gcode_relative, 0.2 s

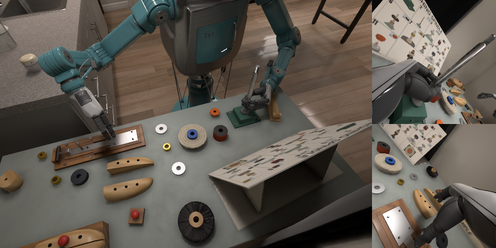R 380 -569 156, 0 1 -100, 98 19 0, 96, tips 15 -12 123, 21 106 124, 4 106 125. L 476 -60 97, -19 -98 1, -98 19 3, 0, tips 17 -45 121, 24 -54 124, 5 -50 122. Base. Camera 865 -467 661, -56 22 -80, 43 90 -5

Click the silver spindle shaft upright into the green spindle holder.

T2 G91 G1 X0.0 Y0.0 Z3.9
T2 M100 (thumb) 0.6 -1.0 -0.8
T2 M100 (index) -0.3 1.6 -0.6
